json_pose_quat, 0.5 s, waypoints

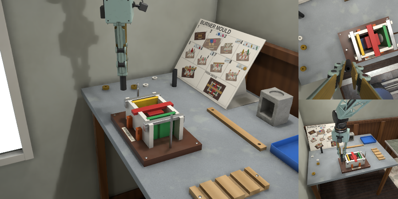R 901 190 203, 1 0 -100, -43 -90 0, 19. Base. Camera 580 -729 571, 37 81 -45, 91 -42 0
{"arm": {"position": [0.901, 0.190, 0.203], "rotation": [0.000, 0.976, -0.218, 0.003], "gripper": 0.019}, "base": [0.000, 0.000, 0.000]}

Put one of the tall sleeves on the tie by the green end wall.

{"arm": {"position": [0.942, 0.001, 0.248], "rotation": [-0.002, 0.900, -0.436, -0.001], "gripper": 0.009}}
